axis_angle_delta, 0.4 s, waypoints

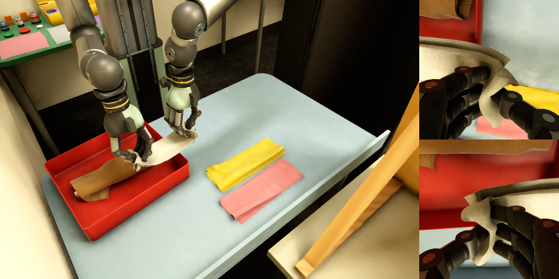R 451 -271 150, 20 1 -98, -7 100 -1, 6, tips 0 -10 143, 23 9 146, 0 14 147, -23 10 146. L 445 -111 152, 7 -8 -99, -7 99 -9, 3, tips 0 10 144, 23 -8 146, 0 -11 147, -23 -8 146. Base. Camera 984 -413 714, -58 41 -70, 60 80 -2

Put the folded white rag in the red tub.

right position: -0.6 -3.3 0.0; rotation: -0.06 1.00 0.01 3.9; gripper: 0.0; thumb: 0.0 0.4 -0.1; index: 0.0 -0.1 -0.1; middle: 0.0 -0.5 -0.1; ring: 0.0 -0.1 -0.1
left position: -0.6 -3.4 -0.1; rotation: 0.15 0.99 0.00 0.6; gripper: 0.0; thumb: 0.0 -0.4 -0.1; index: 0.0 0.1 0.0; middle: 0.0 0.4 -0.1; ring: 0.0 0.1 -0.1
base: 0.0 0.0 0.0
